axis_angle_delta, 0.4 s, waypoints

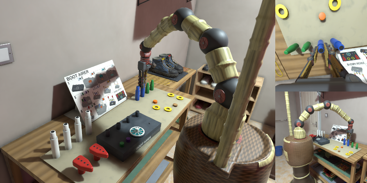R 669 -324 106, -1 3 -100, 3 100 3, 22. Camera -84 816 741, 51 -73 -45, -80 -60 6

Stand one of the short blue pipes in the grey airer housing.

position: -0.6 0.3 5.3; rotation: -0.57 -0.81 0.11 0.1; gripper: 1.0
